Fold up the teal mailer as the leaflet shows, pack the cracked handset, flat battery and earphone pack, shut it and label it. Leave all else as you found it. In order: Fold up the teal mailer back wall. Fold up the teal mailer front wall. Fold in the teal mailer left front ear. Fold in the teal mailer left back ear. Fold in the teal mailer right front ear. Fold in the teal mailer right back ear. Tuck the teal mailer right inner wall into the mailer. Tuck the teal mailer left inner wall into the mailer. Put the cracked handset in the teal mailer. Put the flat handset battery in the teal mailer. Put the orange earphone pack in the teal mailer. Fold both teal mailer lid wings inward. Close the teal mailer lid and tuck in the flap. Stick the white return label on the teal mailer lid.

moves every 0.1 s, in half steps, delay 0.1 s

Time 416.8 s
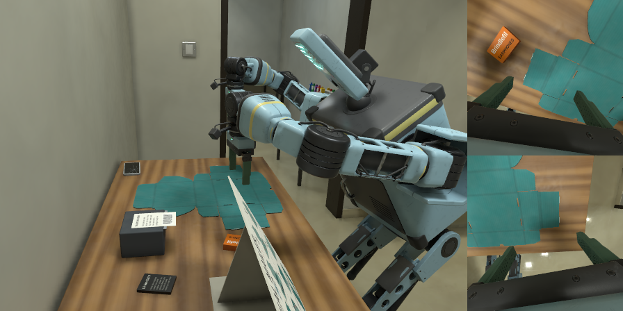C519 R504584600499600500469500595110e562553647 L507602494500600500470500596110e549560430

hold
R500496500 L500496500
R500486500e502488500 L500486500e500492502
R500472500e502474500 L500472500e502482504
R500460500e504460500 L500460500e502472504
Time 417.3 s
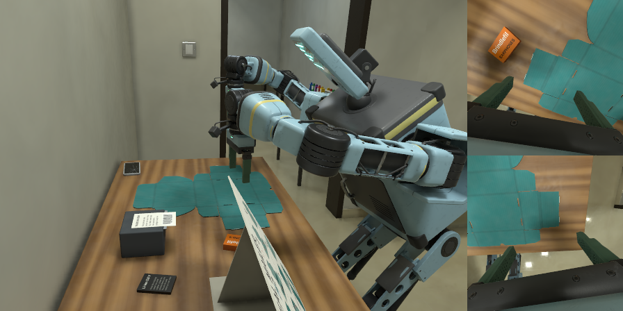C519 R504582600499600500469500595110e562552646 L507600493500600499470501595110e549559430

R502452500500500502500e506450497 L500450500500500502500e505464506
R502452500e508450497 L500452500e505462506
R500460500e504456498 L502462500e505466506
R500468500e502460500 L500466500e504468504
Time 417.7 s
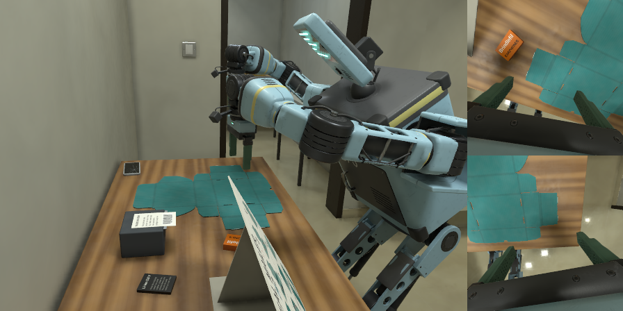C519 R505571600498600500469499595110e563539646 L507589493499600499470500595110e550550432

R500462500e504454500 L498458500e505460506
R500456502e506450499 L500456500e506456505
R500456500e506448497 L502458500e506456505
R500462500e506452499 L500462500e506460505
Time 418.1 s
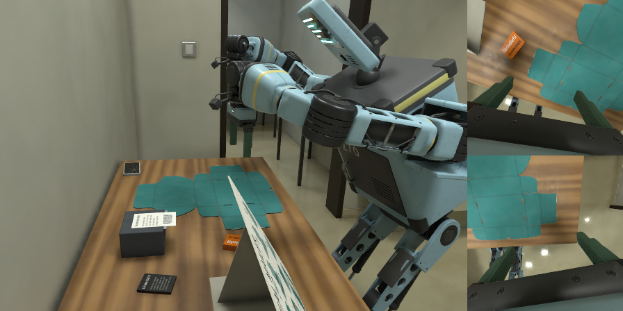C519 R505563600498600500469500595110e564531646 L507581494499600500470500596110e551544432

R500458500e506450499 L500458500e506458505
R500458500e508448499 L500456500e508456505
R500458500e508446499 L500458500e509456507
R500458500e508444499 L500460500e511456507
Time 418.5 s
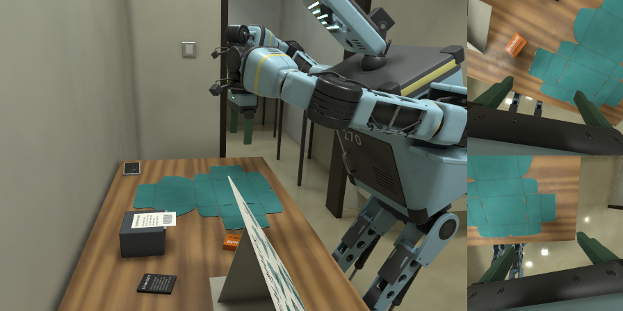C519 R505554600498600500469499595110e565520645 L507571494499600500470500596110e553534433

R500456500e510440497 L500456500e513452509
R500464500e508442497 L500464500e513458509
R498476500e506446497 L500478500e513466509
R498490500500500498500e502462498 Le509480507
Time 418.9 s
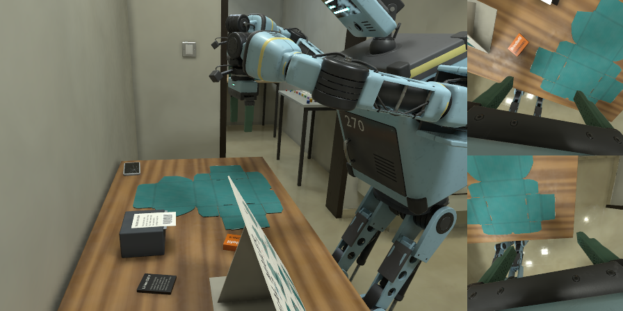C519 R505545600498600500469499595110e566507645 L507563494499600500470500595110e556524435

R498502500 L498506500500500498500
hold
L500498500
hold
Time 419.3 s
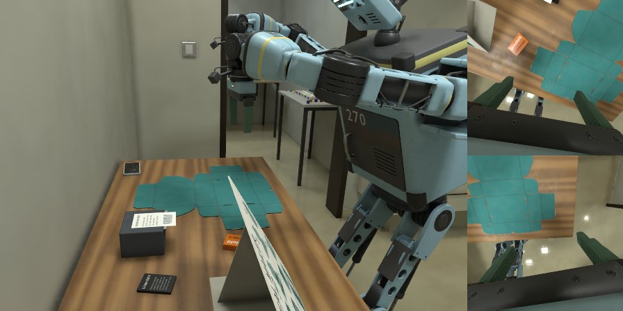C519 R504545600500600500469500595110e566503644 L506564494501600500470500596110e557523436

hold
B500499500
B501496499
B503490499
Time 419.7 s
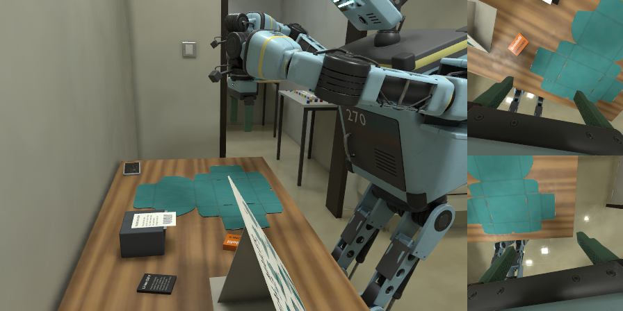C519 R504545600499600500469500595110e567503644 L507563494500600500470500595110e557522436

B505484498
B507479497
B508475497
B509471496
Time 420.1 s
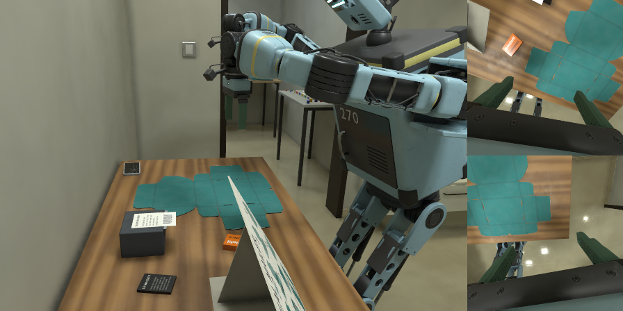C519 R500545608499600500470500595110e564503650 L502563501500600500471500596110e552522442

R500500500 B509468496
B510466495
B511465495
B511464495
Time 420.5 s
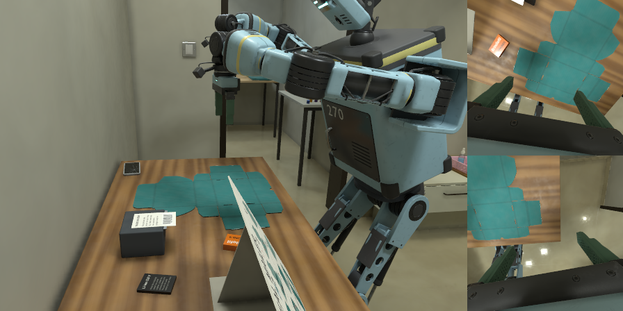C519 R493545622499600500471500596110e557503663 L493563515500600500472500596110e543522455

B511464496
B511465496
B510468496
B509470496
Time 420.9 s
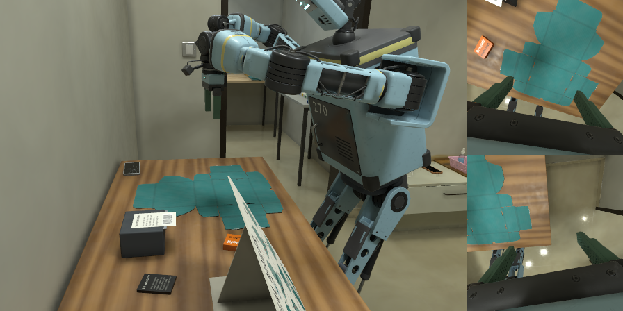C519 R485545637499600500472500596110e550503677 L484563530500600500474500596110e533522469

B508473496
B507478497
B505483498
B504487498
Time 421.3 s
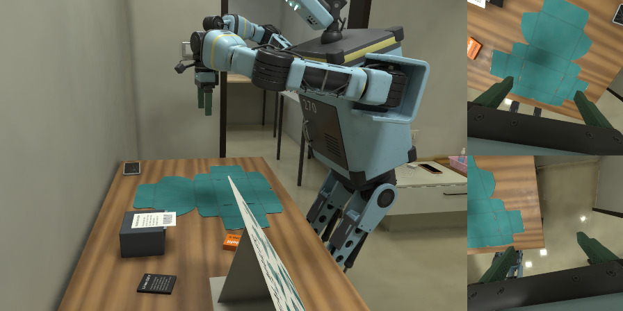C519 R479545649499600500473500596110e544503690 L477563542500600499475501597110e525522482

B502493499
hold
hold
hold
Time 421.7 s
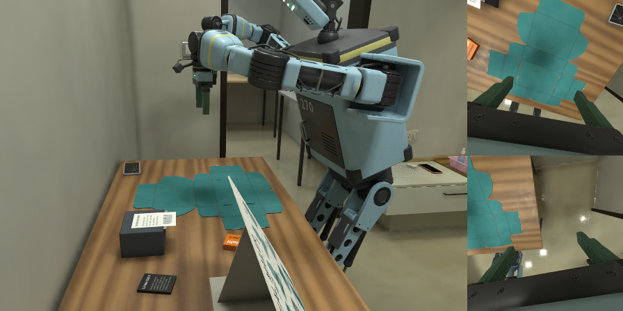C519 R479545650499600500473500596110e543503691 L476563544500600500475500597110e524522484

hold
R500502498496502501500
R501504492492506499500
R502506484488508500500e502502502
